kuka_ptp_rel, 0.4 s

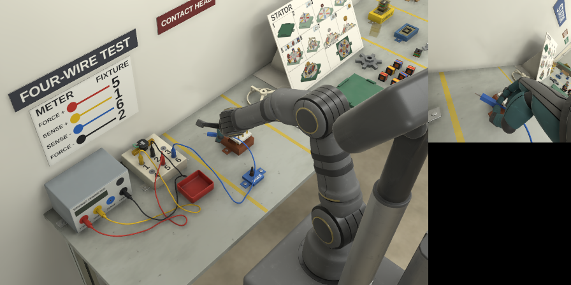R joints 13 18 9 118 -70 26 123, 521 -91 86, 26 14 -96, 47 -88 0, 0, tips 15 30 91, 16 45 92, 6 36 57. Torso joints 502. Base. Camera -186 640 1130, 49 -49 -72, -71 -70 -1

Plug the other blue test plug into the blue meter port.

PTP_REL {A1 5.44, A2 -8.74, A3 0.07, A4 -2.02, A5 20.82, A6 15.84, A7 -11.67}
SET_index({index_x 0.1, index_y -1.1, index_z 0.2})
